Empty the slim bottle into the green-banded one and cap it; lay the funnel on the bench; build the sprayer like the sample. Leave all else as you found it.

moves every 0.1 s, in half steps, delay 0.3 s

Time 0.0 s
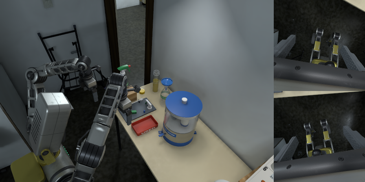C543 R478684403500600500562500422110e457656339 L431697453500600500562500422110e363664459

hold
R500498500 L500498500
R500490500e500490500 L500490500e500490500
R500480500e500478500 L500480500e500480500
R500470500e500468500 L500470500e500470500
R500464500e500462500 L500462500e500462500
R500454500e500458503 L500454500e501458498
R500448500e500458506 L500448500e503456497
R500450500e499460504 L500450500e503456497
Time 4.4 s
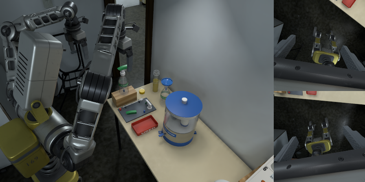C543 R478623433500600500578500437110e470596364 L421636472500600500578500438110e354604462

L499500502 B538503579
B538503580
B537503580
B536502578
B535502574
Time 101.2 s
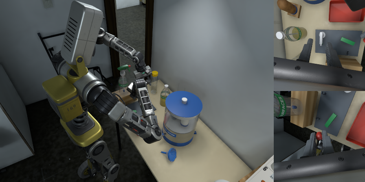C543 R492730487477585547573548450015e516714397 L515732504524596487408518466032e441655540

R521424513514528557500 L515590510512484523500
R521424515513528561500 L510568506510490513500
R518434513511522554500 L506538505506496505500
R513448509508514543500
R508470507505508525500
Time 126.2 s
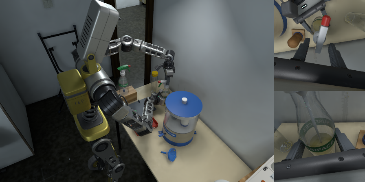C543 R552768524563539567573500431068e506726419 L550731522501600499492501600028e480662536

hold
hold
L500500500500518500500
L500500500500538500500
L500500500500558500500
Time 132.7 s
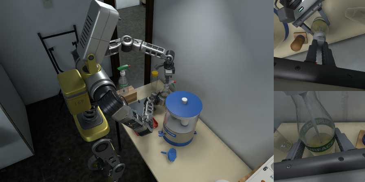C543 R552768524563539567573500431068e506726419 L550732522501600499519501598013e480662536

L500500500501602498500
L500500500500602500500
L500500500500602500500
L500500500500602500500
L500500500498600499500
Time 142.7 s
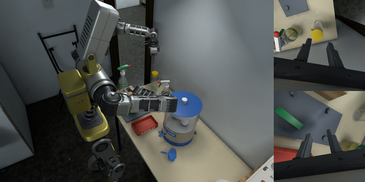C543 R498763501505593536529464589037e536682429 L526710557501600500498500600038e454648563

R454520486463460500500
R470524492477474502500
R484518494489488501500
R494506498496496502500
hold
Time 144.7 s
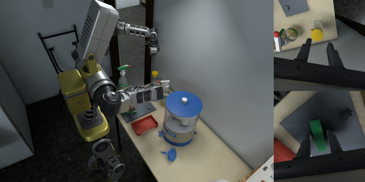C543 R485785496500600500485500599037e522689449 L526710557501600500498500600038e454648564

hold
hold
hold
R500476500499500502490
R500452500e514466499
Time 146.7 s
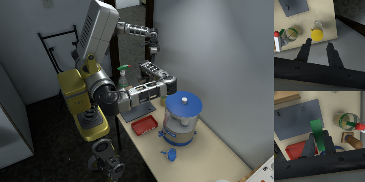C543 R519731512512597519593482533020e536662435 L526710557501600500498500600038e454648564

R545474518503572515500
R541482517501572517500
R539490513500572516500
R539492513497572516500 L500500500
R538496511497574516500
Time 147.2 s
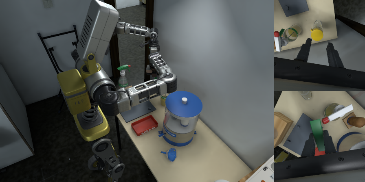C543 R531722517510598516594496466020e535660436 L526710557501600500498500600038e454647563

R538496511495574515500
R538496511494574513500
R538498511491574511500
R536498510491570511500
R531496510492560506500
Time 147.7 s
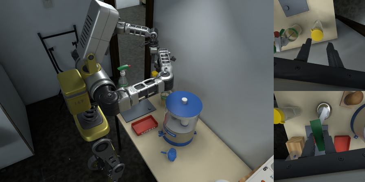C543 R542721520504600508551505414020e531662444 L526710557501600500498500600038e454647563

R525496508495546503500
R513498503496526502500
hold
hold
hold
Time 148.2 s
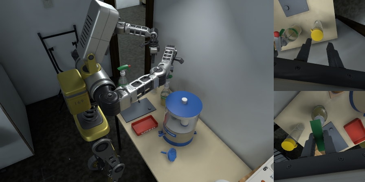C543 R549720522499600500504500400020e524663454 L526710557501600500498500600038e454647563

R502516501501498498500
R502528501501498496500e501506498 Le500502500
R500530500500498497500
R500520500500498497500
R500518500
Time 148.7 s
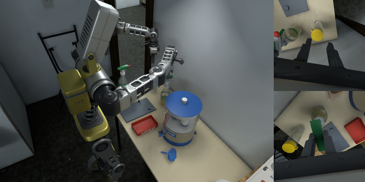C543 R549723522500600500505500400020e524664454 L526710557501600500498500600038e454647563

R500516500
R500516500
R500514500
R500510500
hold
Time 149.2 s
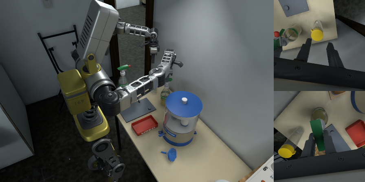C543 R549729522502600500505500400020e524666454 L526710557501600500498500600038e454648563

hold
hold
R500504500
R500510500
R500514500
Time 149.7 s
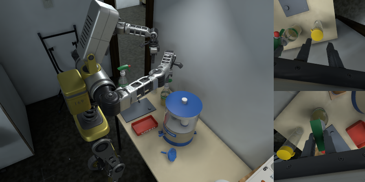C543 R549729522502600500505500400020e523667454 L526710557501600500498500600038e454648563

R500514500
R500518500
R500524500
hold
hold
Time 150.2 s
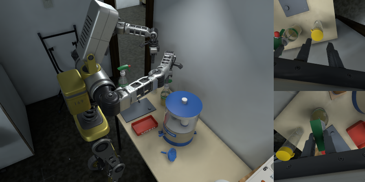C543 R549731522502600500505500400020e523668455 L525710557501600500498500600038e454647563

hold
hold
R500510500
R500502500
R500500500
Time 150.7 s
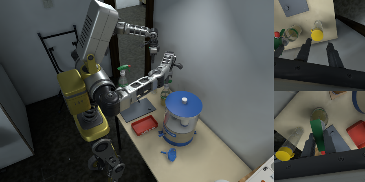C543 R549731522501600500506500400020e523669455 L525710557501600500498500600038e454648563

hold
hold
hold
hold
R500502500500500500525
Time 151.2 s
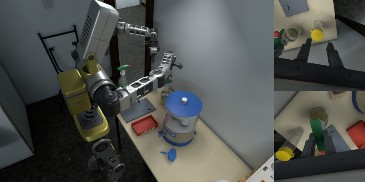C543 R549731522502600500506500400020e523668454 L526710557501600500498500600038e454648563

hold
hold
hold
hold
hold
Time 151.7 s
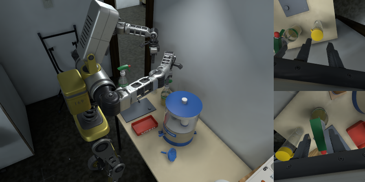C543 R549731522502600500506500400045e523668454 L526710557501600500498500600038e454648563

R500488500
R500470500
R500452500
R500440500
R500438500
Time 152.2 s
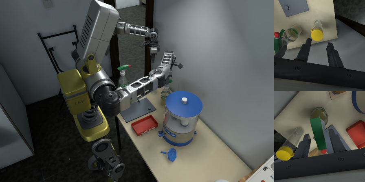C543 R549728522502600500506500400045e524667454 L526710557501600500498500600038e454648563

R500446500
R499462502
hold
R500496500
hold
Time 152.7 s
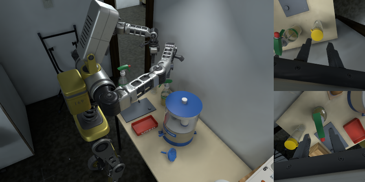C543 R549714522502600500506500400045e524660454 L526710557501600500498500600038e454648563

hold
hold
hold
hold
hold
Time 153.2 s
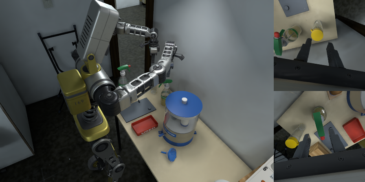C543 R549713522502600500506500400045e524660454 L526710557501600500498500600038e454648563

hold
hold
hold
hold
hold
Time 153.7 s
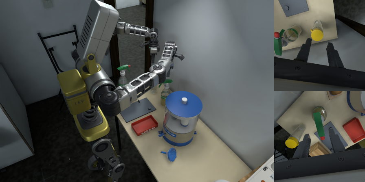C543 R549714522502600500506500400045e524660454 L526710557501600500498500600038e454648563

hold
hold
hold
hold
hold
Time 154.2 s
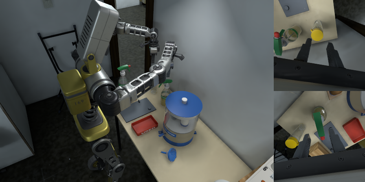C543 R549714522502600500506500400045e524660454 L526710557501600500498500600038e454648563

hold
hold
hold
hold
hold
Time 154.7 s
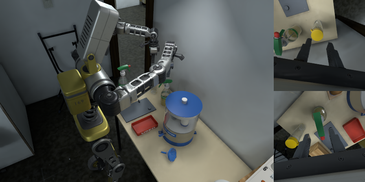C543 R549714522502600500506500400045e524660454 L526710557501600500498500600038e454648563

done
